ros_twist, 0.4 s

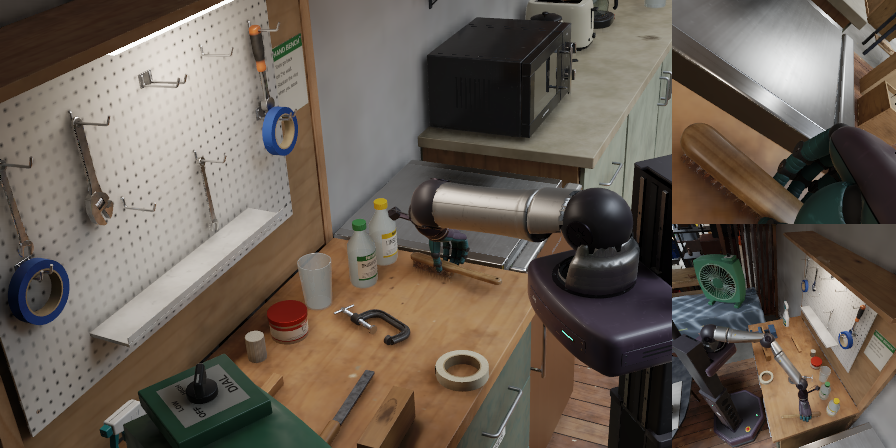R 70 -679 32, 1 0 -100, -76 -65 0, 23, tips 18 27 124, 22 66 125, 4 65 125, -12 62 122, -28 63 109. Camera 785 1158 1213, -21 -86 -47, -96 28 -9

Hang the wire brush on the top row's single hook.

twist: {linear: {x: 0.002, y: 0.001, z: 0.053}, angular: {x: 0.00, y: 0.00, z: 0.00}}
gripper: {position: 0.009}
thumb: {thumb_x: -0.005, thumb_y: 0.001, thumb_z: 0.000}
index: {index_x: 0.000, index_y: 0.000, index_z: 0.000}
middle: {middle_x: 0.000, middle_y: 0.000, middle_z: 0.000}
ring: {ring_x: 0.000, ring_y: 0.000, ring_z: 0.000}
little: {little_x: 0.000, little_y: 0.000, little_z: 0.000}
